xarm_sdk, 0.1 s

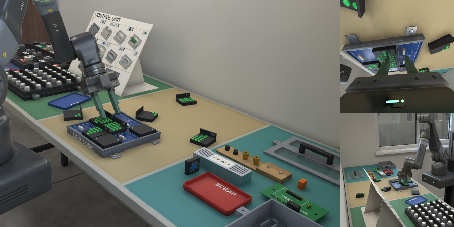R 465 -13 869, -5 -52 -85, 98 -18 6, 42. Base. Camera -304 -827 1327, 74 56 -38, 62 -79 5
arm.set_servo_cartesian([465.3, -12.7, 869.0, 176.0, 31.1, 77.4])
arm.set_gripper_position(322)
base.move(0.0, 0.0, 0.0)

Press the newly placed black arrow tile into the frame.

arm.set_servo_cartesian([464.1, -13.9, 863.1, 172.8, 30.8, 75.7])
base.move(-0.2, -0.2, 0.0)
